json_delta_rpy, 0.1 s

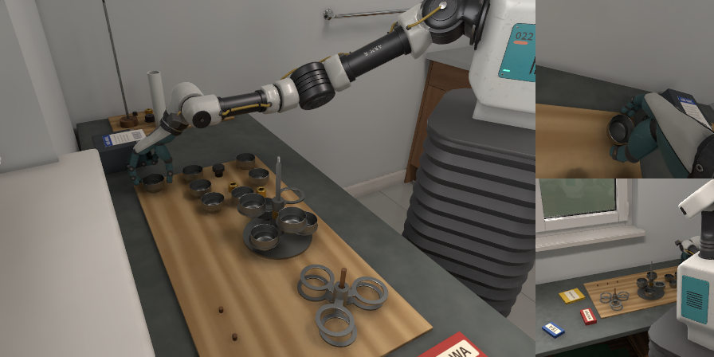R 473 -725 820, 14 10 -99, 58 -82 0, 66, tips 15 7 124, 24 87 126, 6 87 125, -10 40 66, -21 39 59. Base. Camera 1007 -39 1320, -72 -46 -52, -53 85 0

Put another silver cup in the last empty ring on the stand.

{"arm": {"grip": 0.55, "thumb": {"thumb_x": -0.2, "thumb_y": 10.4, "thumb_z": 0.0}, "index": {"index_x": 0.0, "index_y": -10.6, "index_z": 0.1}, "middle": {"middle_x": 0.1, "middle_y": -10.4, "middle_z": 0.0}}}
